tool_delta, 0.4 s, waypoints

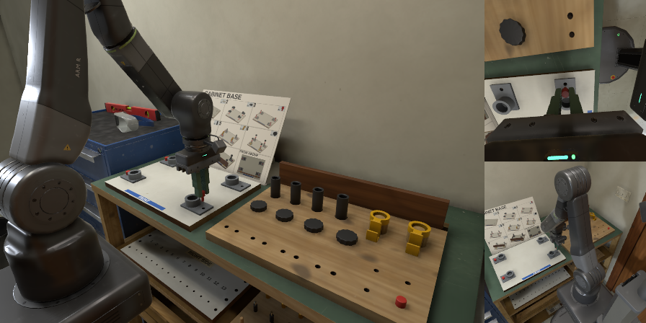R -121 364 704, 0 100 0, -64 0 -76, 14. Base. Camera 443, -1 37 93, 100 4 0

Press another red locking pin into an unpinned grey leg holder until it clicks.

R499500522500500500486 B500500500
